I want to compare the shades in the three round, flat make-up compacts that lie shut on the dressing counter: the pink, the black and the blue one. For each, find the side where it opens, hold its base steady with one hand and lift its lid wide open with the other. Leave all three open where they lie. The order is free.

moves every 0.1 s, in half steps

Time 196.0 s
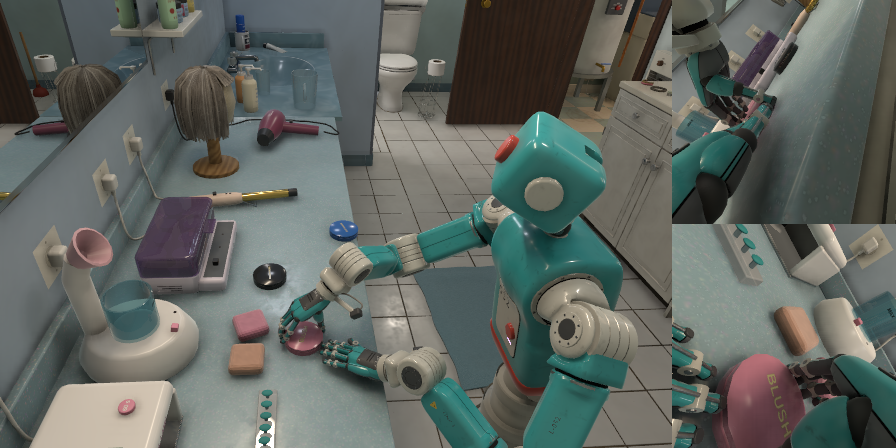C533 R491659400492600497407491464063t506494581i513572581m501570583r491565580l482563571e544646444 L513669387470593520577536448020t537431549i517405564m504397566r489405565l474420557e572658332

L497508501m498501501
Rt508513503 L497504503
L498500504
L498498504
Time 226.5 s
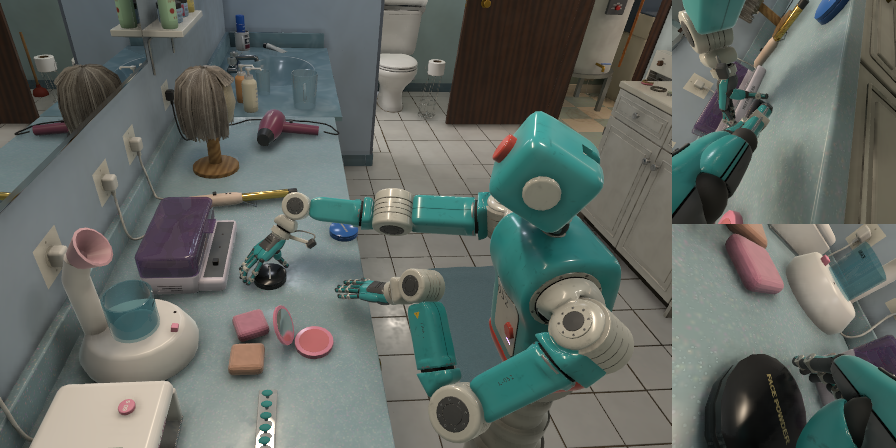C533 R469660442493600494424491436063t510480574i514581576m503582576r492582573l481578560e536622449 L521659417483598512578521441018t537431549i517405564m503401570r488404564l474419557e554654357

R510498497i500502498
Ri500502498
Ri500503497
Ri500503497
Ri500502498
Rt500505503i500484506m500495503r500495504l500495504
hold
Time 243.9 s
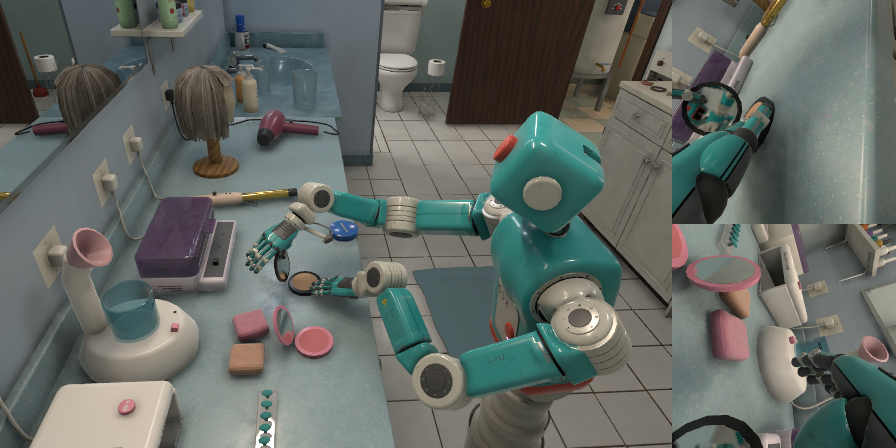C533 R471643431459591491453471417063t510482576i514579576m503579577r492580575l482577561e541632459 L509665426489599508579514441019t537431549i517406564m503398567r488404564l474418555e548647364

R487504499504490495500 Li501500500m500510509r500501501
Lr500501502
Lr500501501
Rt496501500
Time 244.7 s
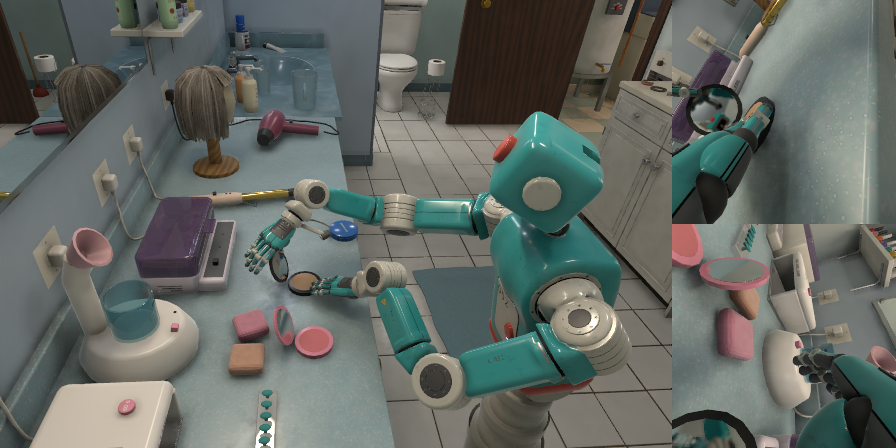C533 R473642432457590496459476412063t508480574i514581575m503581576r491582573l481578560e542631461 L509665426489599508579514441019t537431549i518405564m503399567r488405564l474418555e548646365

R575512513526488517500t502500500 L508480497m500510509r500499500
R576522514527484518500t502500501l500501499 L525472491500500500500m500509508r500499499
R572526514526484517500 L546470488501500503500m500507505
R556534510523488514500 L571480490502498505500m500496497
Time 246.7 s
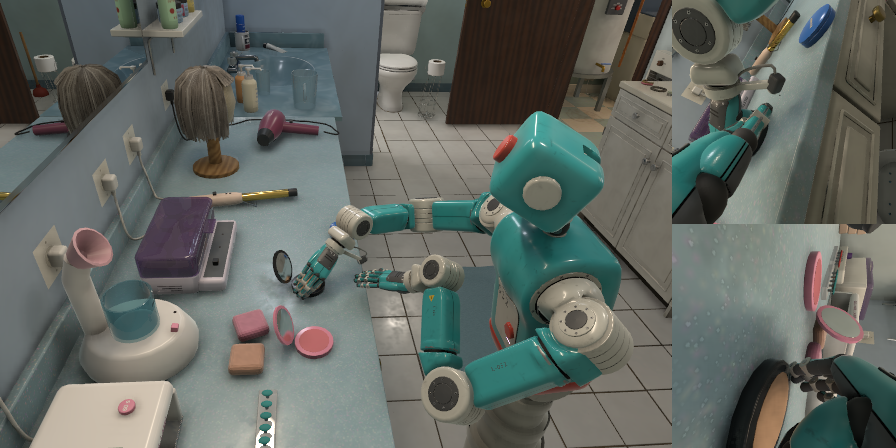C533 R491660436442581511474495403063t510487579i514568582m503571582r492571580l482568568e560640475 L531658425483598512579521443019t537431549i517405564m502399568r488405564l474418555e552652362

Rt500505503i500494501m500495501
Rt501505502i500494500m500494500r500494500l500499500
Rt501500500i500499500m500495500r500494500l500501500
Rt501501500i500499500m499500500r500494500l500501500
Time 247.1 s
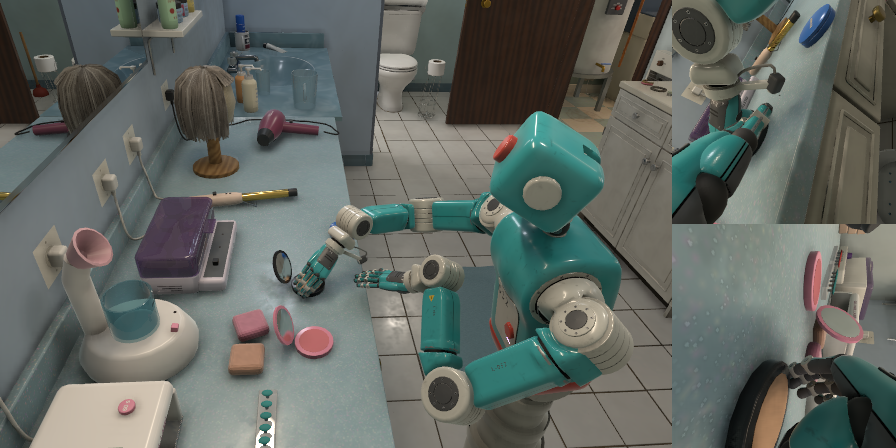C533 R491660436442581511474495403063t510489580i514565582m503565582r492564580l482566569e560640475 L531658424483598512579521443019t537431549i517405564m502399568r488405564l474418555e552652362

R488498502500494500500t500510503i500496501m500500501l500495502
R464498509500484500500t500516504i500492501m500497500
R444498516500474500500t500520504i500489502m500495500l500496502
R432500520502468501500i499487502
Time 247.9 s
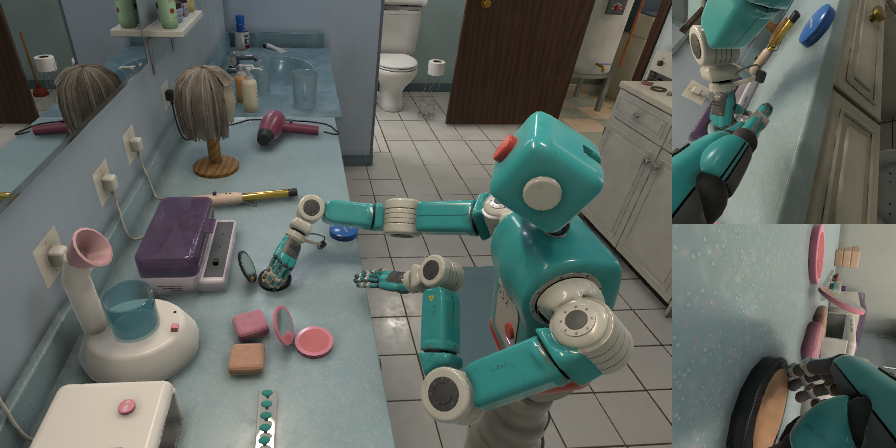C533 R472660441442581493504494400061t509494582i514565583m502564582r492560580l482561571e542632459 L531658424483598512579521443019t537431549i517405564m502399568r488405564l474418555e552652362

R495500502
hold
hold
hold
Rt500508502i499492502m500498501
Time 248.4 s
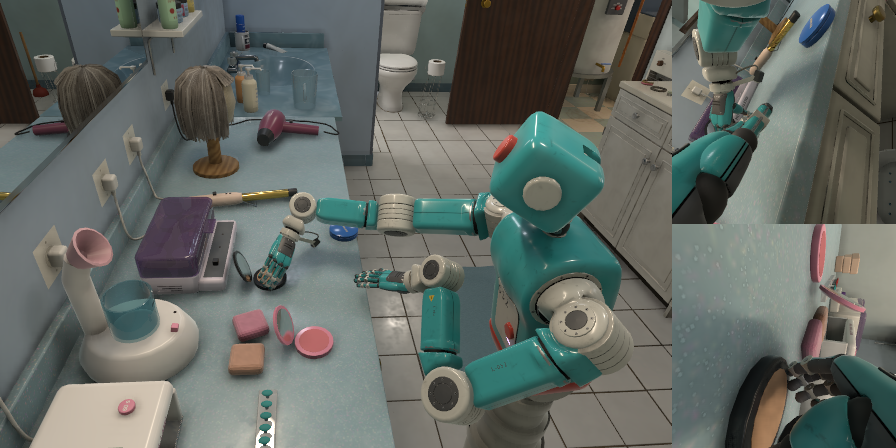C533 R471660442442581491507495400062t509493581i514567582m502564582r492560580l482561571e539628455 L531658424483598512579521443019t537431549i517405564m502399568r488405564l474418555e552652362

Rt500501500i500499500m500499500
Rt500499499i500501500m500502500r500502500l500502499
Rt501496498i500503500m501505500r500505500l500504498
R507500499t501493497i500508497m501513497r500512498l500509495
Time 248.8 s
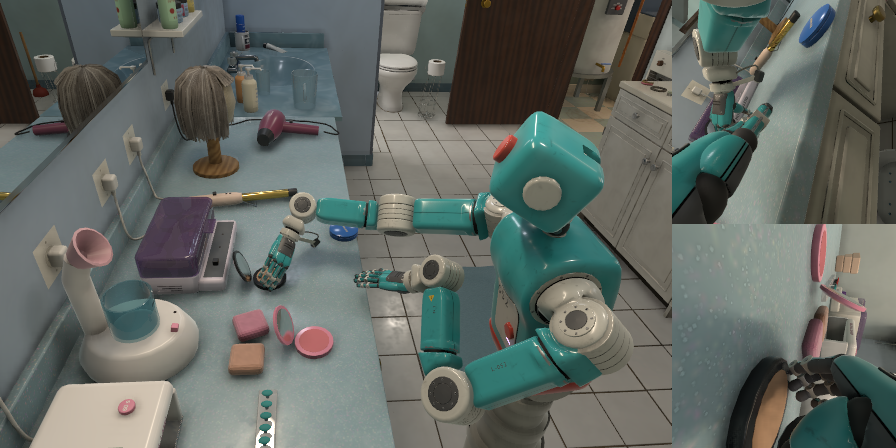C533 R471660442442581492507495400063t509491580i514570582m501565582r492562580l482561571e539628455 L531658425483598512579521443019t537431549i517405564m502399568r488405564l474418555e552652362

R507500499500500500500t499488493i500514490m501518493r500519494l499518488
Rt499492495i500513491m501516491r500515494
Rt499496497i500506495m500507496r500509495
Rt501499499i499500500m500501499
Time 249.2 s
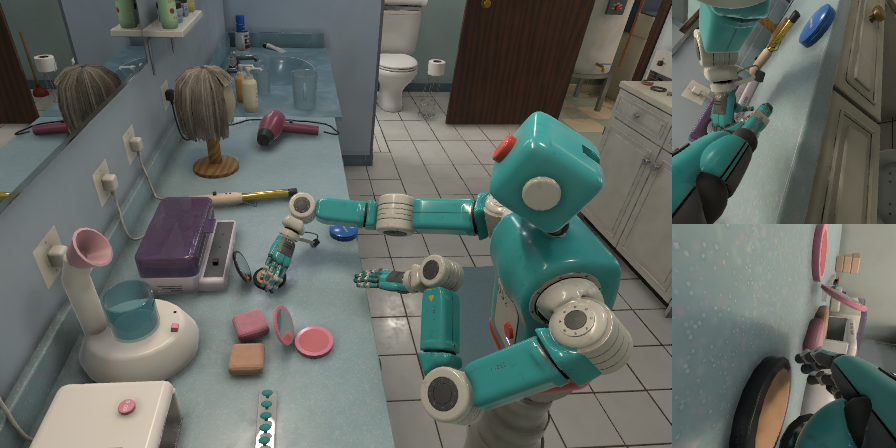C533 R470660442442581491507495400063t509481575i514583574m503583575r492580575l481578561e539628455 L531658424483598512579521443019t537431549i517405564m502399568r488405564l474418555e552652362

R508498497
hold
Ri500499500
R512484498
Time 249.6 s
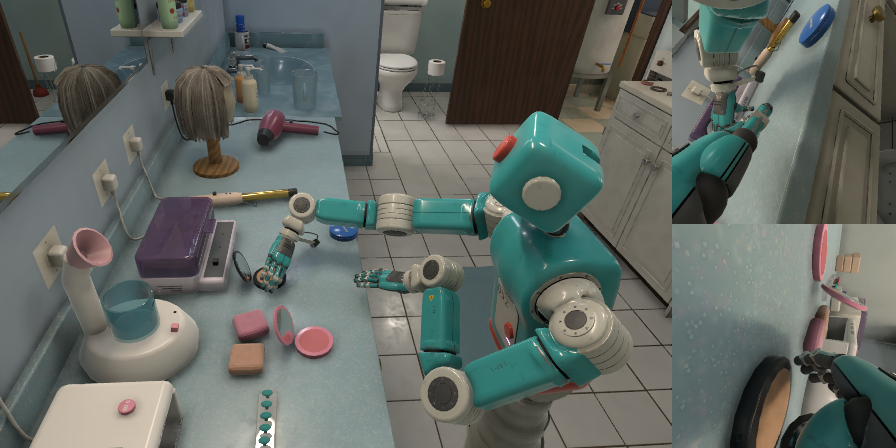C533 R470661442442581492507495400063t510480574i513582575m502582575r492582573l481579559e538628454 L531658424483598512579521443019t537431549i517405564m502399568r488405564l474418555e552652362

R520458499
R530434510
R541420526
R552420543499504497500
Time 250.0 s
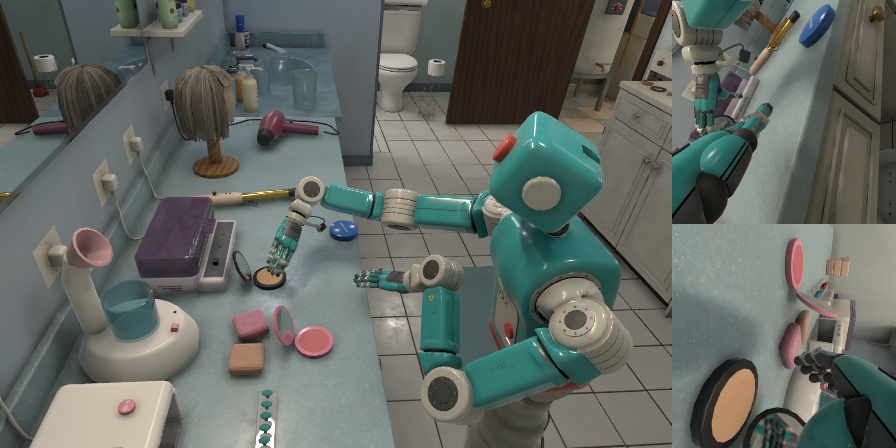C533 R475649445442581492507495400063t510480574i514581575m502582575r492582573l481579559e543629464 L531658425483598512579521443019t537431549i517405564m502399568r488405564l474418555e552652362

R559432556495508491500
R559452563488514487500
R556476564484518481500
R552492562483522478500
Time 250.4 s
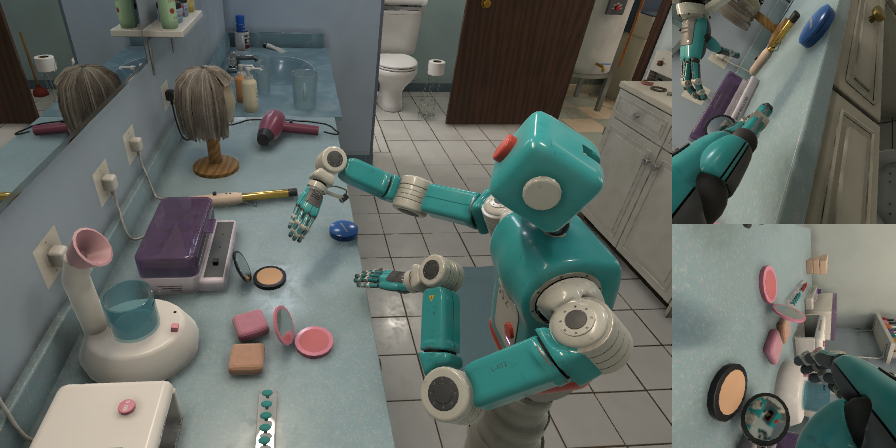C533 R487639458449585491497488401063t510480574i514581575m502582575r492582573l481579559e552627474 L531658425483598512579521443019t537431549i517405564m502399568r488405564l474418555e552652362

R550500562483522478500
R551502560484522476500
R551502560484522476500
R551502560482524475500e537486526
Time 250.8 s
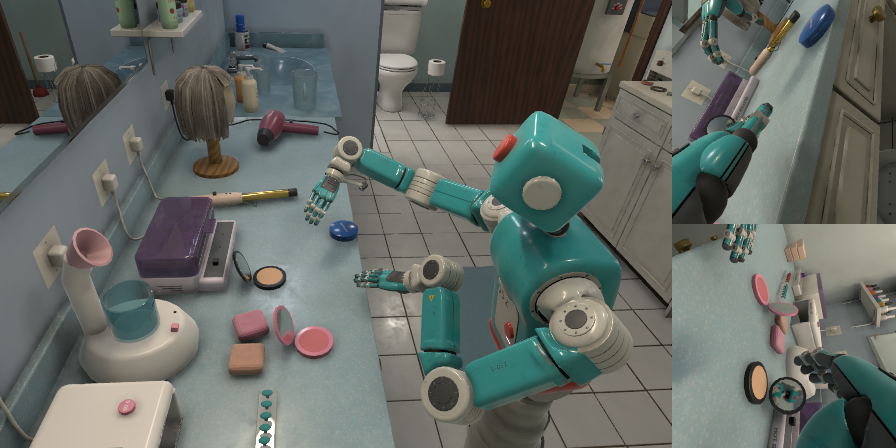C533 R497639471462592487478477405063t510480574i514581575m502582575r492582573l481579559e560627481 L531658425483598512579521443019t537431549i517405564m502399568r488405564l474418555e552652362

R551502560481524477500
R551502560483522478500
R551502560484522476500
R548502556484522476500
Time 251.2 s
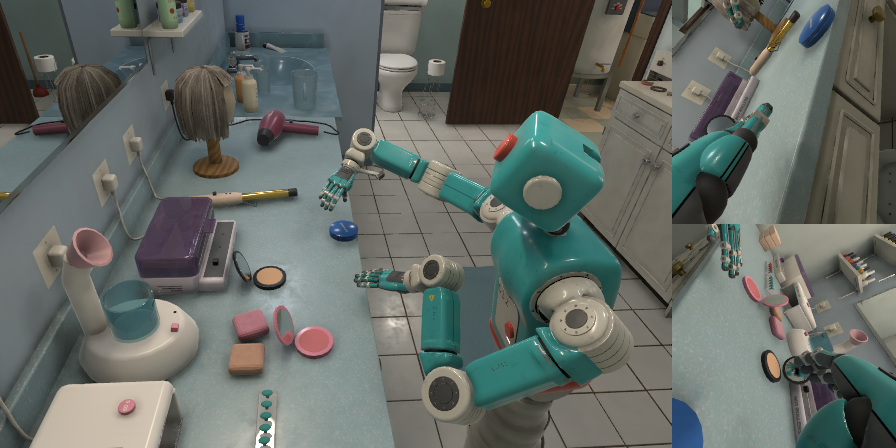C533 R508640484475595480458471414063t510480574i514581575m502582575r492582573l481579559e568624486 L531658425483598512579521443019t537431549i517405564m502399568r488405564l474418555e552652362

R544502550485520479500
R536500539489514485500
R521500517
hold
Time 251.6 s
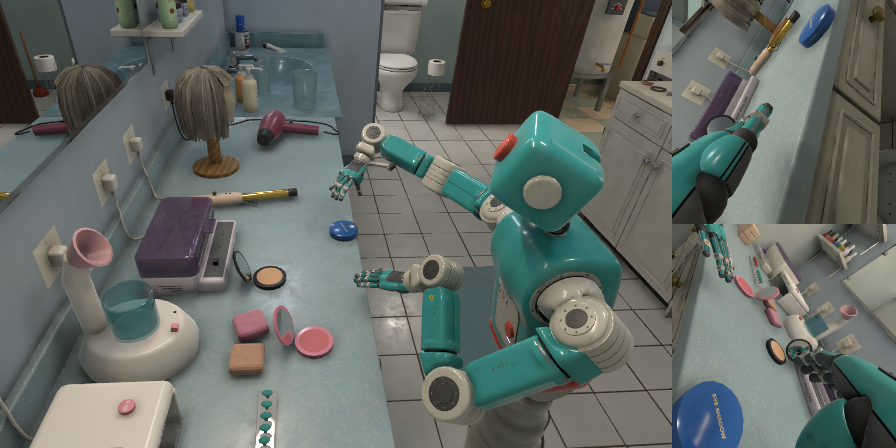C533 R515640492483595474446469422063t510480574i514581575m502582575r492582573l481579559e569622487 L531658425483598512579521443019t537431549i517405564m502399568r488405564l474418555e552652362

hold
hold
R504498495500502500500
R502500494502502501500
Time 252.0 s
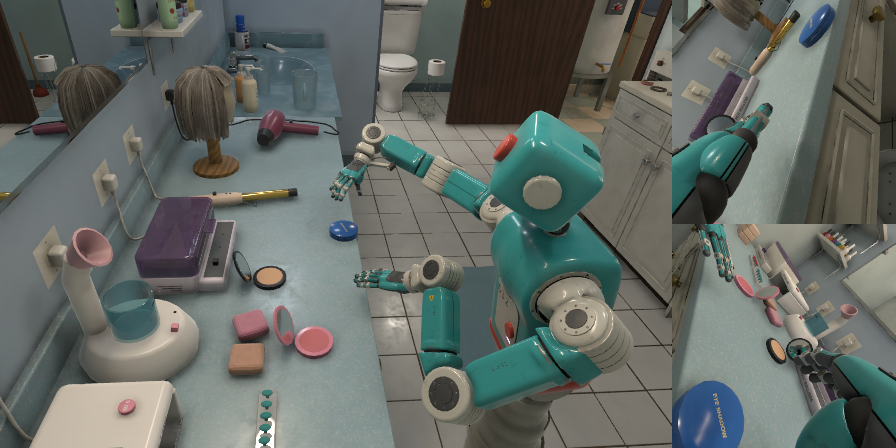C533 R515640492483595474446469422063t510480574i514581575m502582575r492582573l481579559e569622487 L531658425483598512579521443019t537431549i517405564m502399568r488405564l474418555e552652362

R499518487509500495500
R492538477517496490500
R486554471522496488500
R485558468523496486500
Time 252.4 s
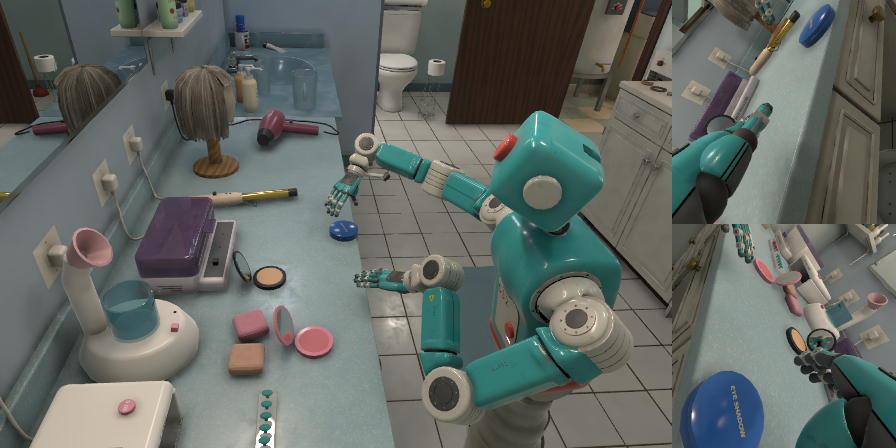C533 R512649488491599486446483418063t510480574i514581575m502582575r492582573l481579559e569624486 L531658425483598512579521443019t537431549i517405564m502399568r488405564l474418555e552652362

R491552475518496488500
R497542486511498494500
R501536492
R504530495
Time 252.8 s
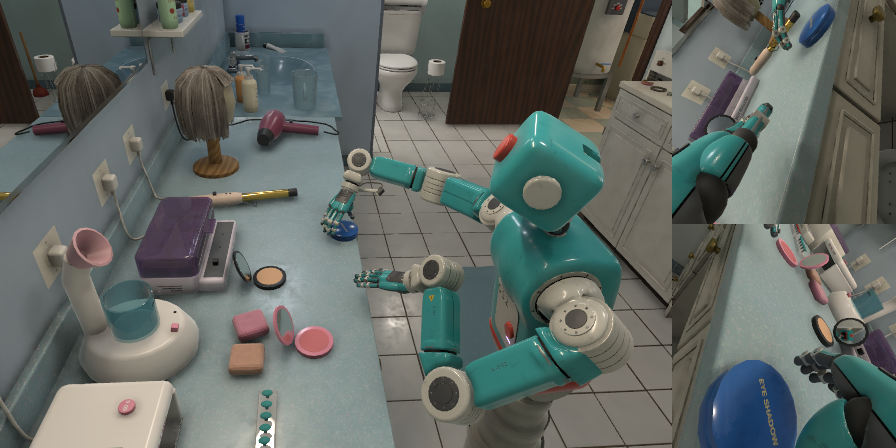C533 R511658486495600492446491416063t510480574i514581575m502582575r492582573l481579559e568627485 L531658425483598512579521443019t537431549i517405564m502399568r488405564l474418555e552652362

R505518498
hold
hold
R504498495
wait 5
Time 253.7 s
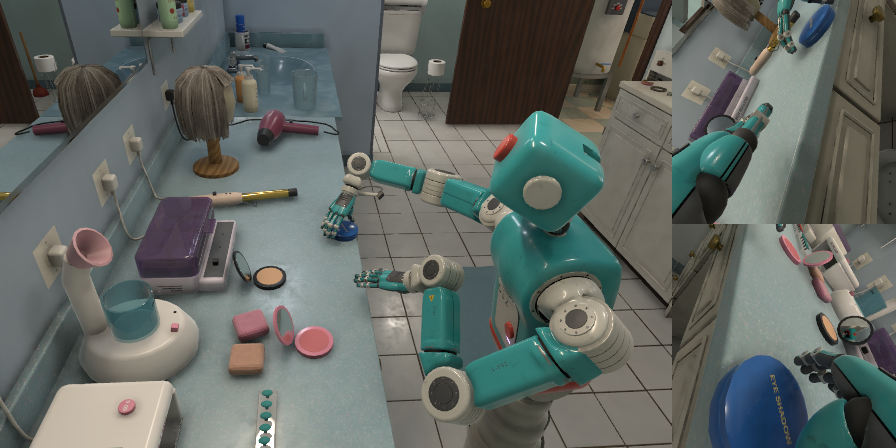C533 R511660486495600492446491416063t510480574i514581575m502582575r492582573l481579559e568628485 L531658425483598512579521443019t537431549i517405564m502399568r488405564l474418555e552652362

R506498496
hold
hold
hold
Rt500504503i500497503m500495503r500495503l501496504
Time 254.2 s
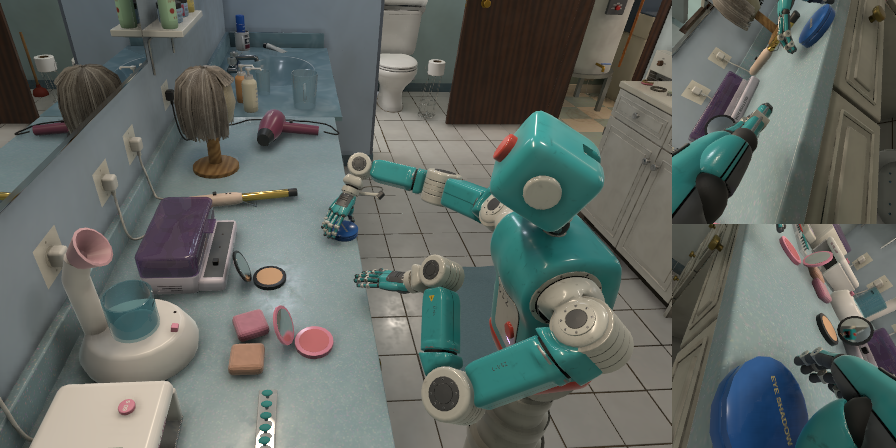C533 R511660486495600492446491416063t510480575i514581575m502582575r492582573l481579559e568628485 L531658425483598512579521443019t537431549i517405564m502399568r488405564l474418555e552652362

Rt500505503
Ri500495503m500495503r500495503l500495504
Ri500493504m500496503r500496503l500496503
Rm500496503r500496503l500496503
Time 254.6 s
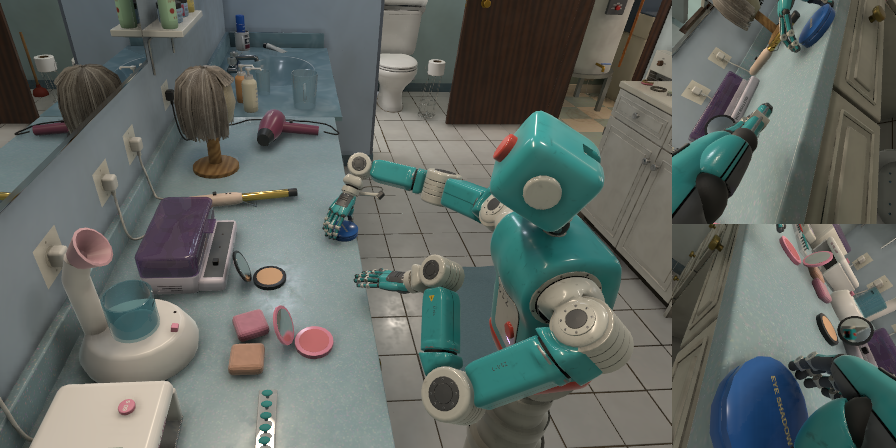C533 R511660486495600492446491416063t510485578i514574579m503576580r492576577l482573565e568628485 L531658425483598512579521443019t537431549i517405564m502399568r488405564l474418555e552652362

Rt500502501i500495503m500496503r500496503l500496503
Rt500503502i500494503m500495503r500495502l500496503
Rt500504502m500494502r500494501l500496503
Rt500503502m500494501r500494501l500496502
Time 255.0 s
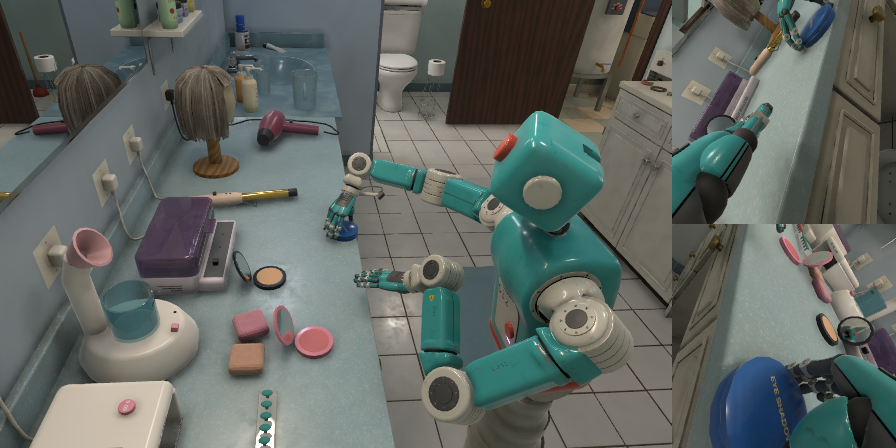C533 R511660486495600492446491416063t509488579i514570582m503569583r492569580l482568568e568628485 L531658424483598512579521443019t537431549i517405564m502399568r488405564l474418555e552652362

Rt500498499i501500500m500495500r500494500
Rm500495500r500494500
Rm500495500r500495500l500501500
Rm500499500r500494500
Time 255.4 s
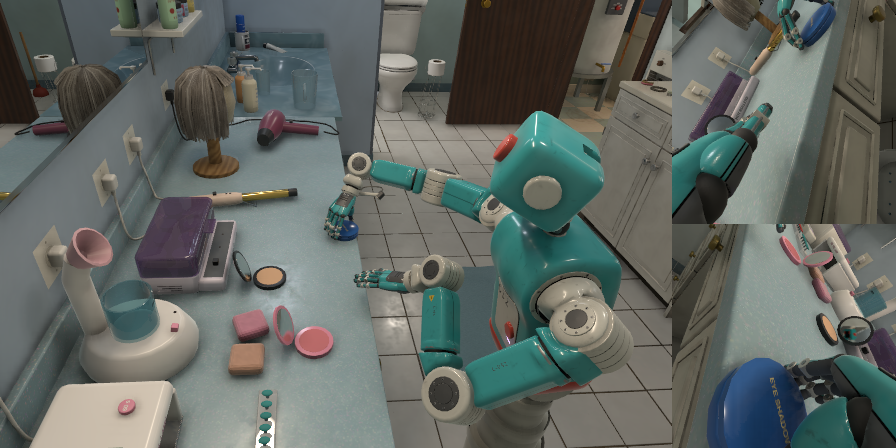C533 R511660486495600492446491416063t510485578i514570582m503564583r492562580l481567569e568628485 L531658425483598512579521443019t537431549i517405564m502399568r488405564l474418555e552652362

Rt500506502i499497501r500500501l500497502
Rt500512504i499494502m500499500r500502500
Rt500516504i499491502m500496500r500501500
R503498497t500512503m500494500r500498500
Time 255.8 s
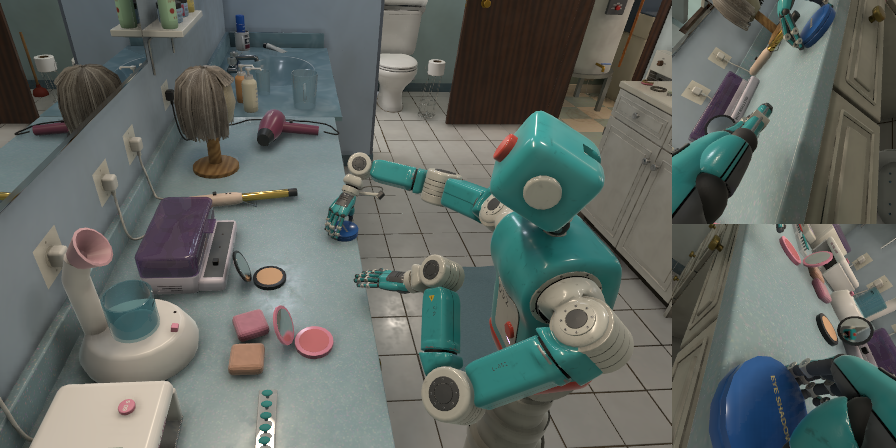C533 R511660486495600492446491416063t510490580i514570582m502566583r492563580l481563570e568628485 L531658425483598512579521443019t537431549i517405564m502399568r488405564l474418555e552652362

Rt500513502i500487503m500490500l500498501
Rt499512502
Rt498511502
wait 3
Rt497511502m501490500
hold
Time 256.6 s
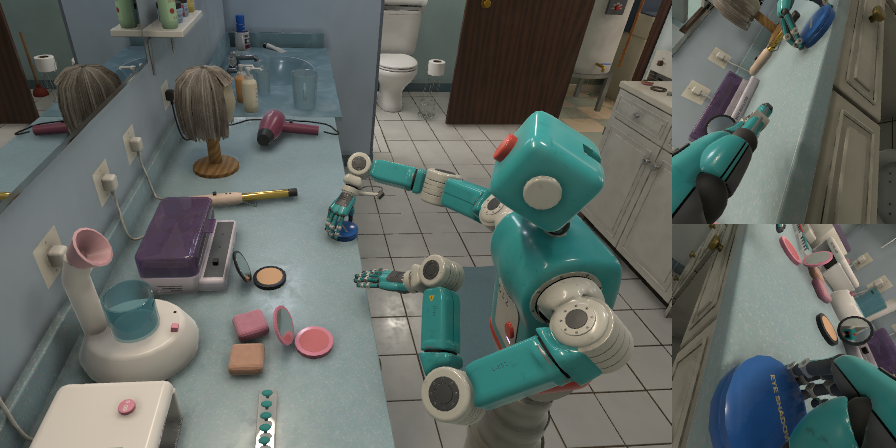C533 R511660486495600492446491416063t510490580i514570582m502565583r491562580l481561571e568628485 L531658424483598512579521443019t537431549i517405564m502399568r488405564l474418555e552652362

hold
R501500487500504500500
R495500465500516500500
R488500445500526500500
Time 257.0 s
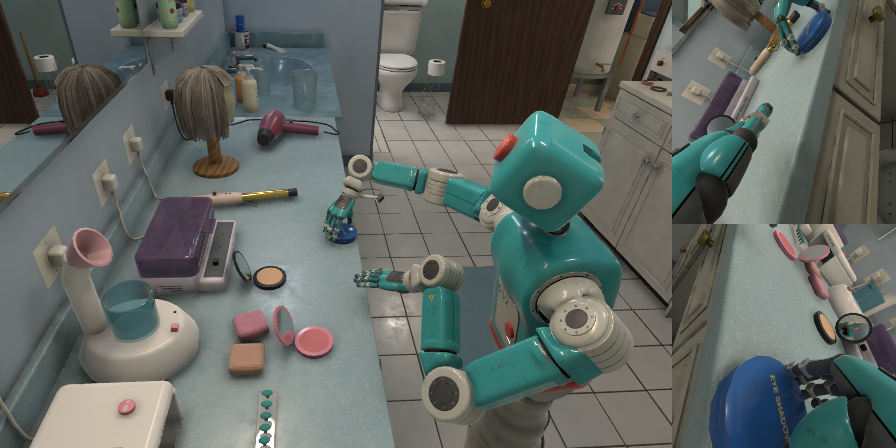C533 R509660482495600493440491420063t509490580i515570582m503565583r491562580l481561571e570628486 L531658425483598512579521443019t537431549i517405564m502399568r488405564l474418555e552652362

R484500433500530500500
R484500429500532500500 L500504500502500501500
R483500426500534500500 L495514502504500506500
R483500426499534502500t498510502i499486503r501497500 L491524505507500509500
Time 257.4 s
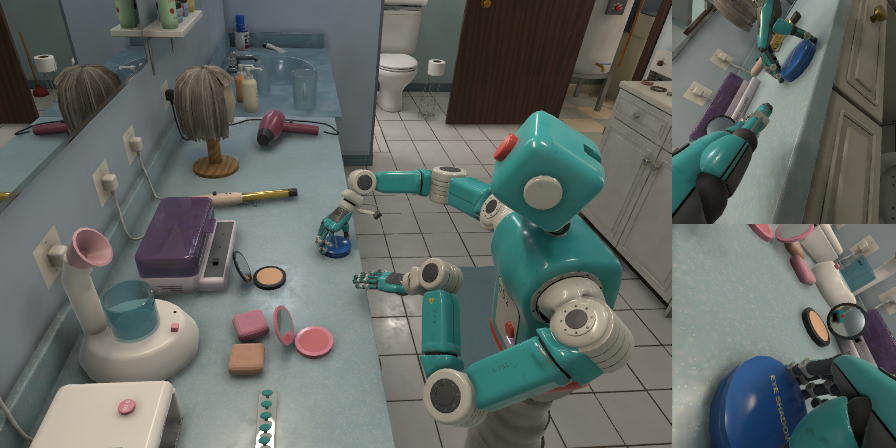C533 R505660468494600494424492436063t509490580i515569582m503565583r491562580l481561571e572627487 L530660425480597514579524443019t537431549i517405564m502399568r488405564l474418555e553653361

R483500426499534502500 L489532506508500512500
R482500428500534500500 L487532510508500512500
R482500428500534500500 L484528513508500512500
R483500430499532502500t500510502 L482520512
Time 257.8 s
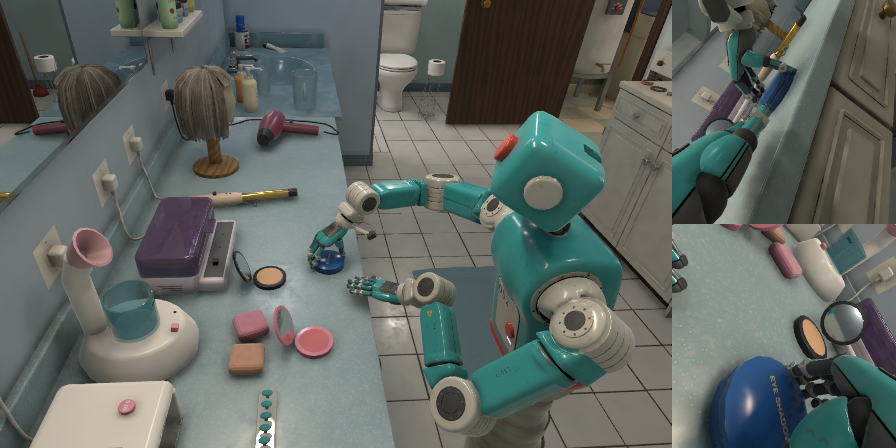C533 R501660454493600496411492456063t509489580i514569582m503565583r492562580l481561571e569631484 L526667428472594519576534445019t537431549i517405564m502399568r488405564l474418555e555656360

R484500437499528502500e465522475 L483514510503500503500e493494506
R489498452500522500500 L486506507
R495498474 L494502504
hold
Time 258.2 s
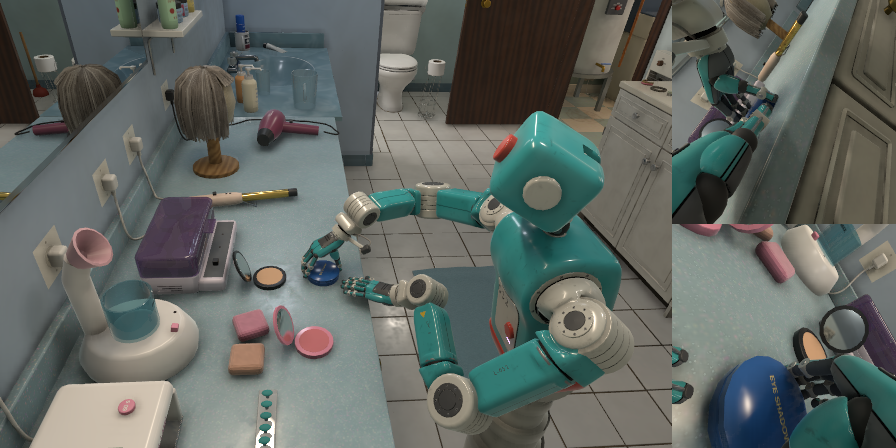C533 R498660446493600497406492467063t510490580i514569582m503565583r492562580l481561571e563634481 L524668430472594520576535445019t537431549i517405564m502399568r488405564l474418555e555655361

hold
R503500499501500503500
hold
hold
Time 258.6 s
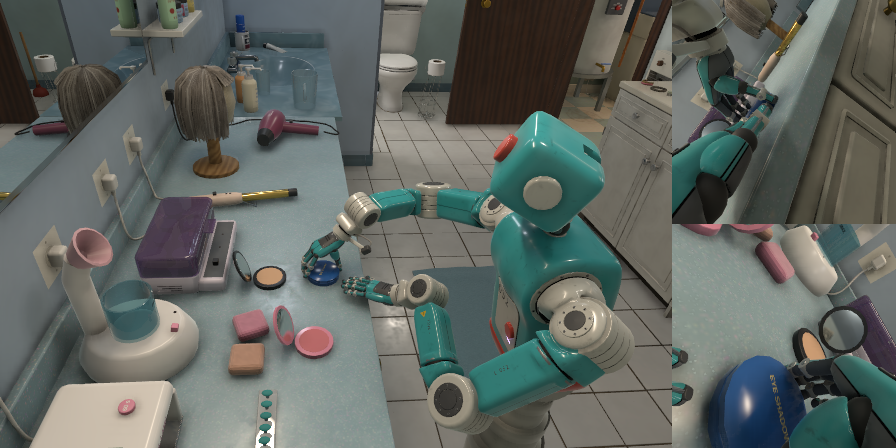C533 R498660446492600497406491467063t510490580i514569582m503565583r492562580l481561571e563634481 L524668430472594520576535445019t537431549i517405564m502399568r488405564l474418555e555655361

L493498506
L485498511
L484498513
L487498510
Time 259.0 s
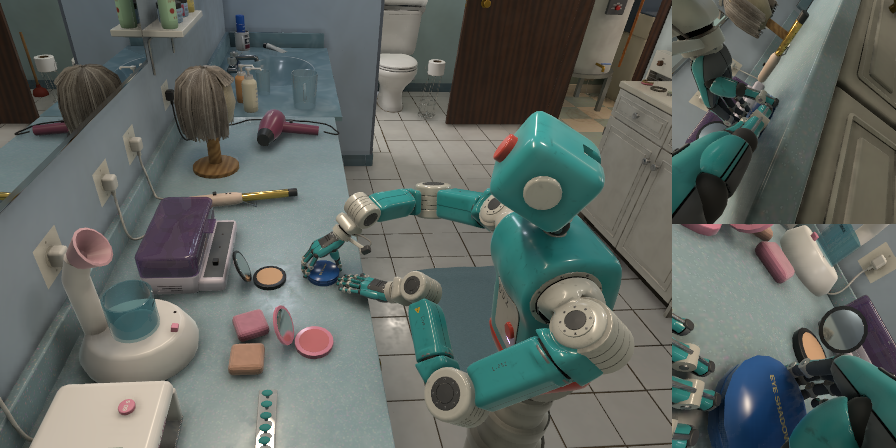C533 R498660446492600497406491467063t510490580i514569582m503565583r492562580l481561571e563634481 L521668432472594520576534445019t537431549i517405564m502399568r488405564l474418555e554654363

R503498497500500500500 L491500505
R503500497 L492502503
R503500497 L495504502m500499499
Rt503509502i500487503 L497506501
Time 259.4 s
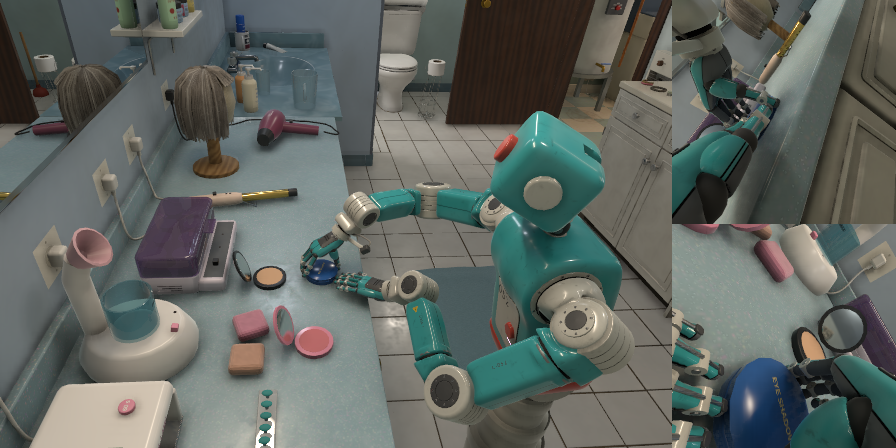C533 R498660446492600497406491468063t506491580i514570582m502566583r491563580l481561571e563634481 L520668433471593521576536445019t537431549i517405564m504399568r488405564l474418555e554654364

L498510499m499500499
Ri500486503r501495501 L498510499m499501500
L498510499m498500499
L500508500m499500500
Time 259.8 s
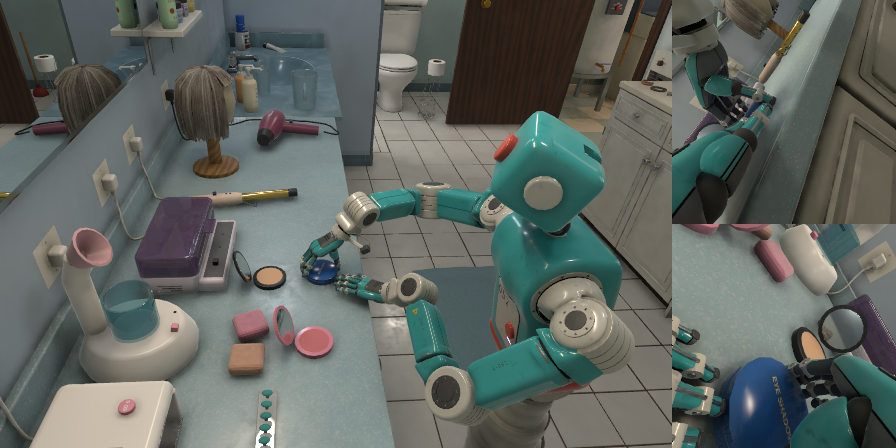C533 R498660446492600497406491468063t507491580i514570582m502567583r491564581l481561571e563634481 L520670433470593521576536445020t537431549i517405564m503398566r488405564l474418555e554654364

Rt504509502i499485503r500497501 L500504500m499499499
L498500499
L498498499
Lm498501501
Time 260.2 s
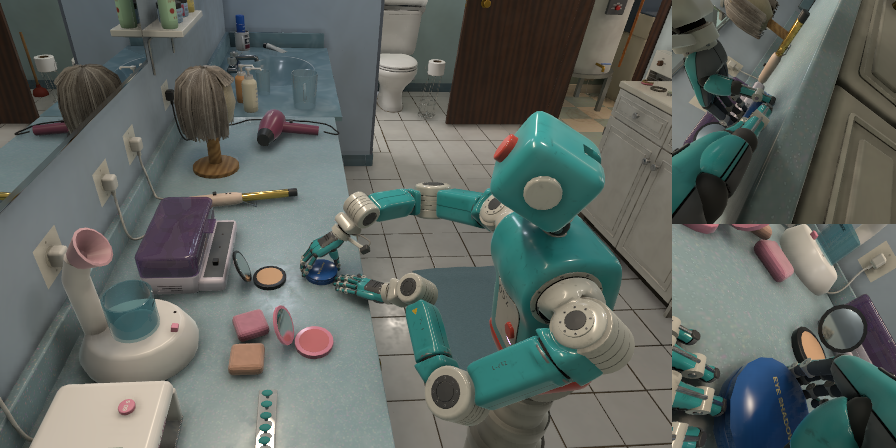C533 R498660446492600497406491468063t508491580i513570582m501567583r490564581l481561571e563634481 L519670433471593521576536445019t537431549i517405564m503398566r488405564l474418555e554654364

Rr501498500 Lm498501501
Lm498500501
hold
L498500499m498501501
L497500503m499502502
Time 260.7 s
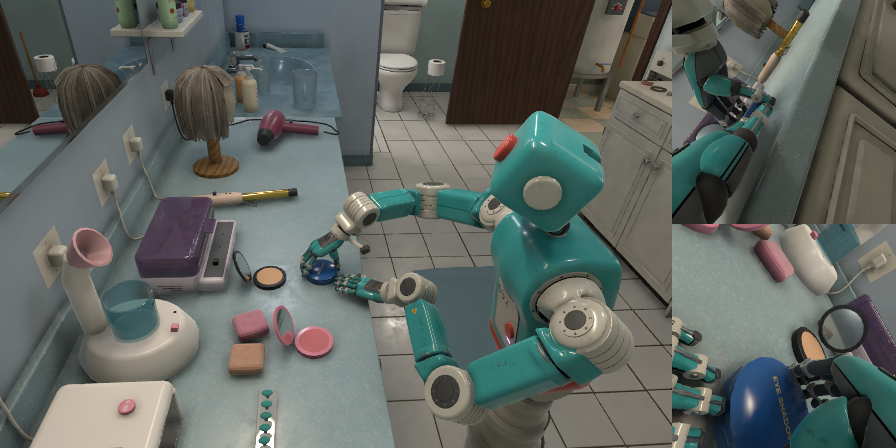C533 R498660446492600497406491468063t508491580i513570582m501567583r490564581l481561571e563634481 L519670433471593521576536445019t537431549i517405564m503398567r488405564l474418555e554654364

L494498504500500496500
L494500504502500494500m499501501
L494500504506500490500
R507500494499500497500 L495502507512500486500
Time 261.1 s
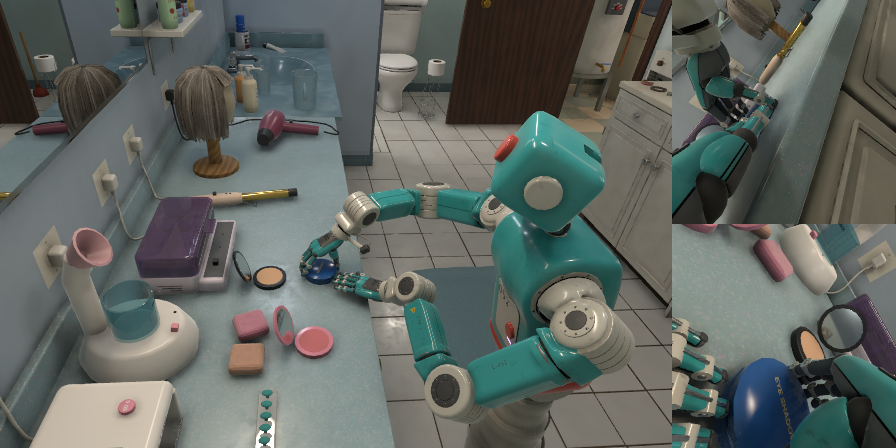C533 R498660446492600497406491468063t506492581i512571581m501568583r490565581l481561571e563634481 L519669434472593524576536446019t537431549i517405564m503400569r488405564l474418555e554654364

R507500494 L497500507516500483500m498499499
R507500494499500497500 L497500507515500478500m497499498
R507500494497498497500 L498498506514502476500
R507500494498498495500t505512502i501487504m502490500r502498500 L498496504511504472500m497498497
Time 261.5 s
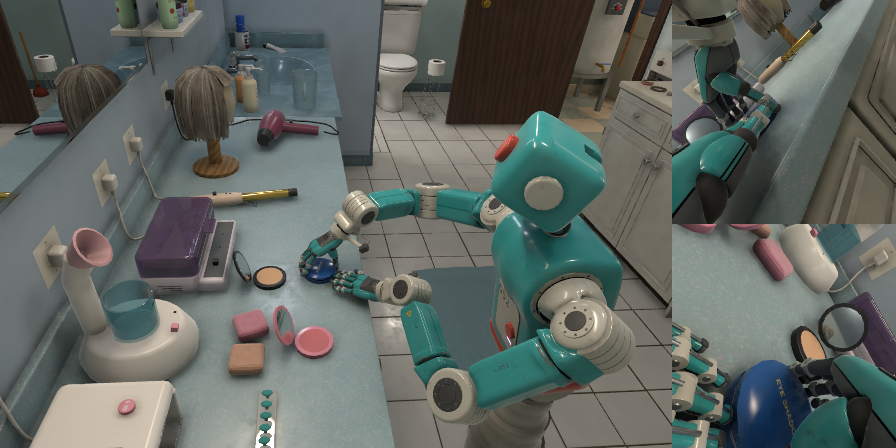C533 R498660446494600496406493468063t506493581i512571581m501569583r489567580l481561571e562634480 L519668436483592536580534450018t537431549i517405564m506401569r488405564l474418555e555655364

R507498494 L499492502509504471500
R507498494499500497500t502511501i501486504m502488500r502496501 L499492502509504473500m495497498
R507500494499500497500 L499496502506502479500
Rt505508501m502486500r502494501 Lm494497497
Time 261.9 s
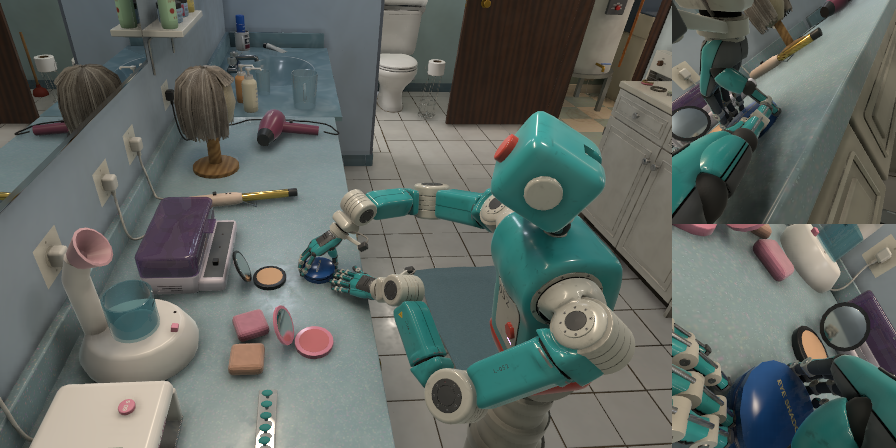C533 R498659446496600495405495468063t504495581i513573581m501571582r490569580l481562571e562634480 L520666436496590542583526451018t537431549i517405564m506401570r488405564l474418555e554654363

Lm494496495
Lm493495494
Lm493497496
Rt507512501i499481504m502484500r502492502l501499500 Lm492496495
Rt507526500i499473504m502480500r502491502 L501504498
Rt508533498i499470504m502478499r502490502 Lm491496495
Rl500499501 L502504496m491496494
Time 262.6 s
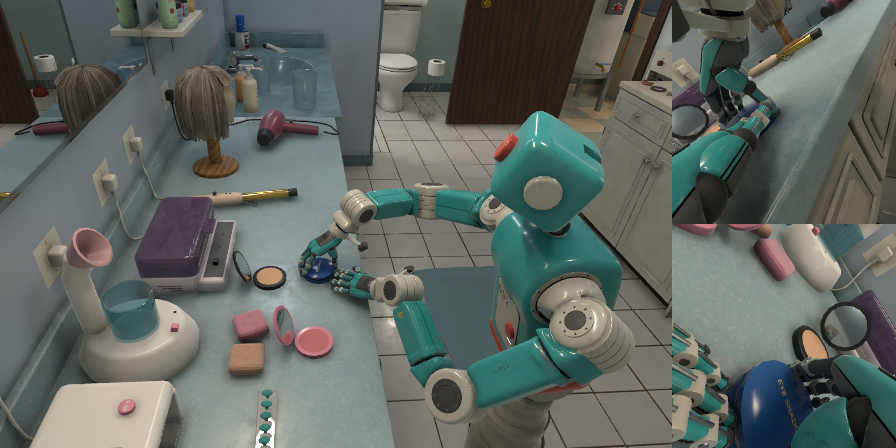C533 R498659446496600495405495468063t504496581i513573581m501571582r490569580l482562571e562634480 L520666436499590543583525451018t537431549i517405564m506400569r488405564l474418555e554654363

Rm502477499 Lm490496494
Ri500470503 L502502496m490497496
Lm490496495
Lm489496495
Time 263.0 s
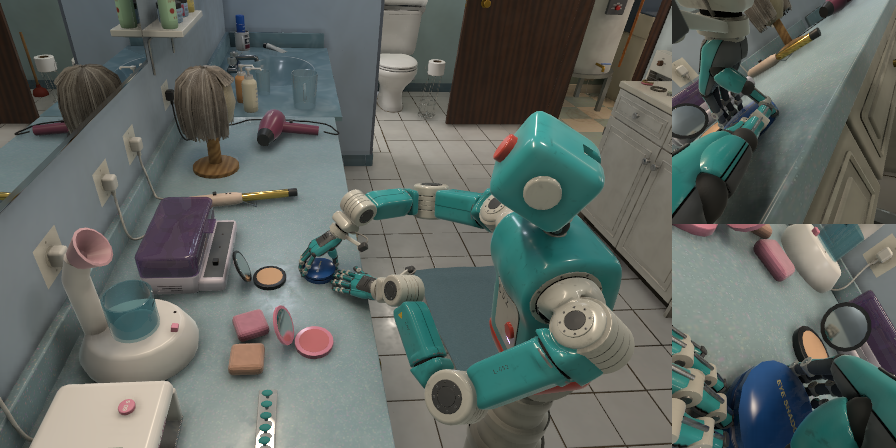C533 R498659446496600495405495468063t506495581i513571581m501569582r490568581l482561571e562634480 L520666436499590543583525451019t537431549i517405564m505400568r488405564l474418555e554654363

Rt504534497i499472503m502480499r503493501 Lm489497496
Lm488497495
Lm488496494
Lm488496494
R506500496499500497500 L499504497496500498500
R506498496500500496500t503532498m502478499r502491501l501500500 L497506497491500501500m488496493
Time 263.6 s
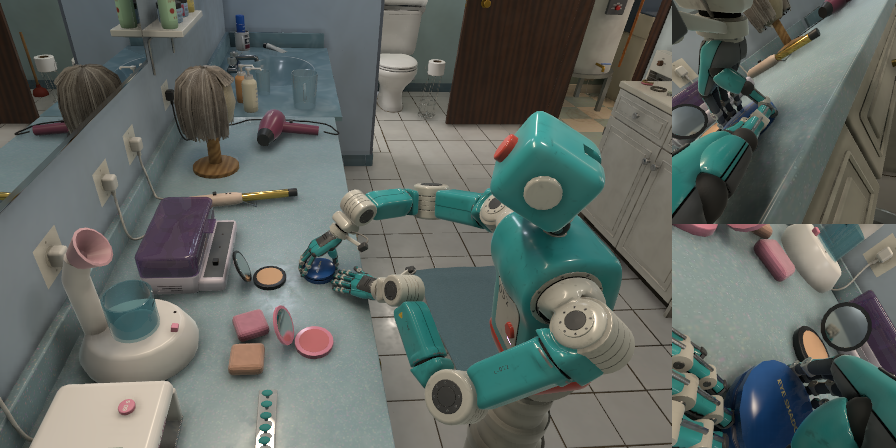C533 R498659446497600495405495468063t506496581i513572581m501570582r490568580l482561571e562634480 L520666436499590543583525450019t537431549i517405564m504399568r488405564l474418555e554654363

R506496496499498493500 L498504495485498505500m488497494
R506496496499498493500 L498504495483498506500m487498495
R505496498499500491500 L496504494480500507500m487497493
R505496498499500491500 L497504492477500510500m488499497
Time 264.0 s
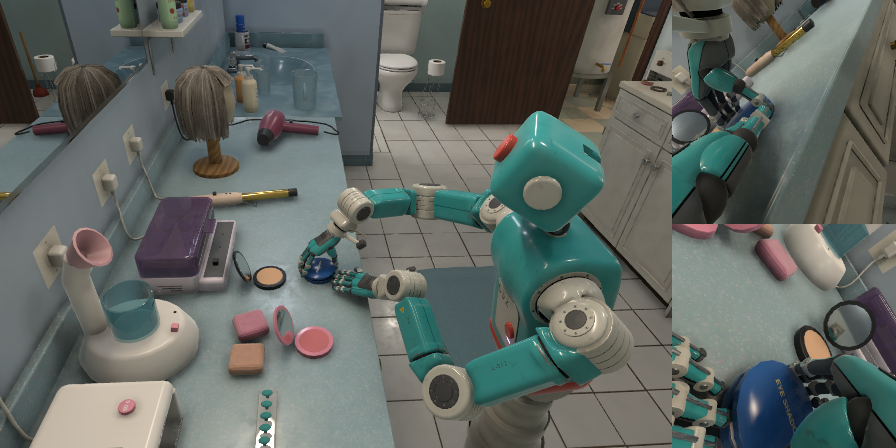C533 R498659446501600494405500468063t506496581i513572581m501570582r490568580l483561571e560634479 L520667435493594533581525447019t537431549i517405564m503399568r488405564l474418555e552653364

R506494496498500488500 L497506492477498510500m488497493e484480508
R506496496499498487500 L497504492477498510500m488497493e478472506
R503496497499498487500t501532497l499500500 L496504494479498509500m488499496e478472506
R503496497498500484500 L496504494484496508500m488497494
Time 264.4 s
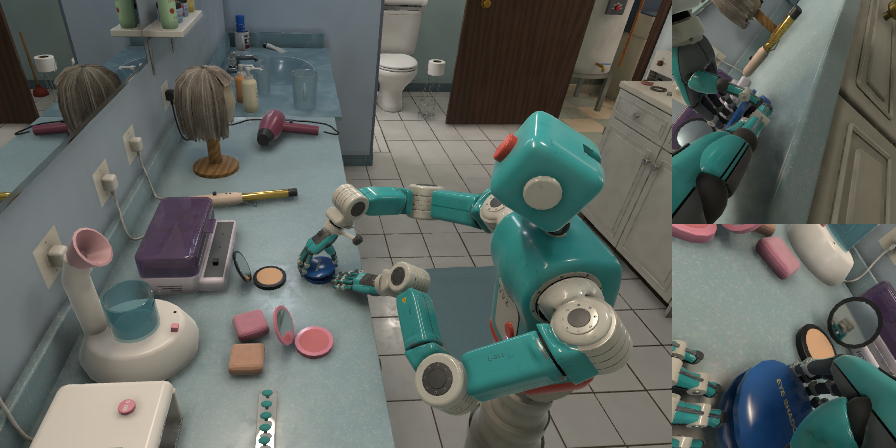C533 R498658446509599493406507468063t507496581i513572581m501570583r490568580l482561571e558633478 L519667434484597518579524443020t537431549i517405564m503398567r488405564l474418555e549648365

R503494497497500481500 L498502495489496506500m488499496e489484506
R503494497497500481500 L498502495m489498494
R505494498498498484500t499532497r503491501l501500500
Lm490498494
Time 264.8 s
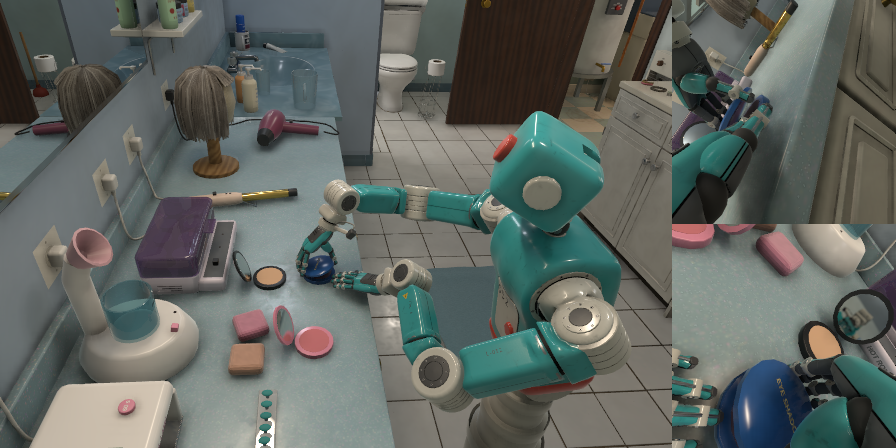C533 R497657446521597490407517468063t507496581i513572581m501570582r490568580l482561571e554632475 L519668434480597514578524442020t537431549i517405564m502398565r488405564l474418555e548647365

Lm490498495
Lm493498496
hold
Lm496498497
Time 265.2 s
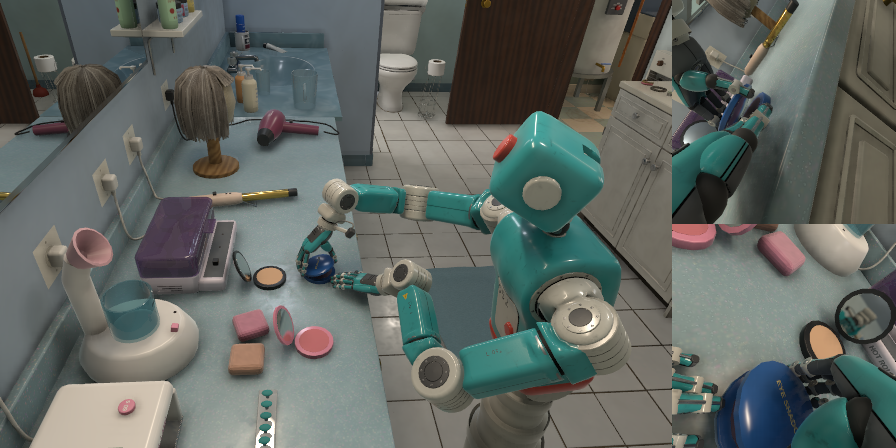C533 R497657446522597490407518467063t504496581i513571581m501570583r490568580l483561571e554632475 L519668434480597514578524443019t537431549i517405564m496399565r488405564l474418555e548647365

R505498498499500493500 L504500495498500495500
R503496497498500488500 L507496494496500494500m497498497
R503496497498500488500 L507492492496500494500m499498498
R503496497 L507488494496500494500e489484500
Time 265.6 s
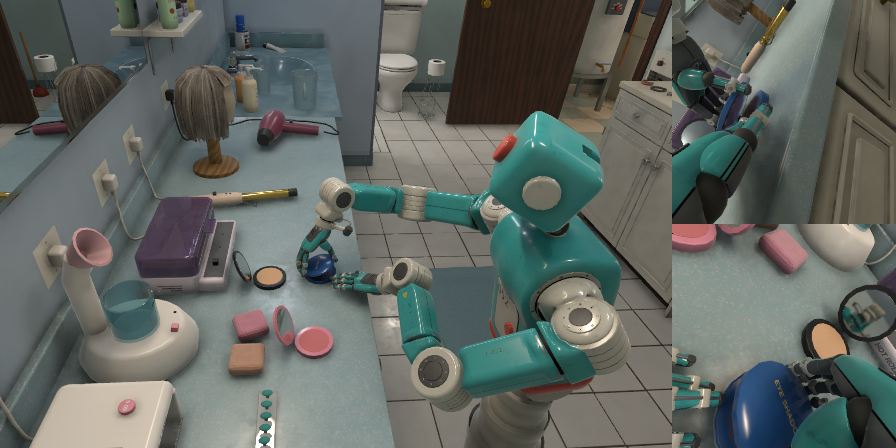C533 R498656446527596489408523467063t505495581i514571582m502570583r491568580l483561571e553632474 L520667433483598512579521442020t537431549i517405564m494397562r488405564l474418555e547646365

L505482498m504500502e486476503
R503498499t502534498i498475503m501481499r501493501l499500500 L502480501498500495500m506501503e485474505
L493484506496500494500m506502504e487474512
R503498499501500498500 L485490509494500493500m505502504e488474519
